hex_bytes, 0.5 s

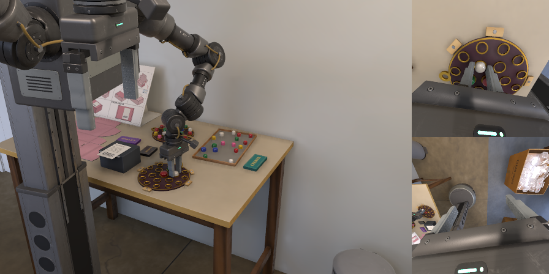R -129 187 510, 0 100 0, -30 0 -96, 110. L -115 755 1318, 0 100 0, -61 0 -79, 27. Base. Camera 779, 0 42 91, 100 0 0

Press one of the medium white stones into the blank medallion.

80080080080080080000080A7FC73E800800800C0D800800800
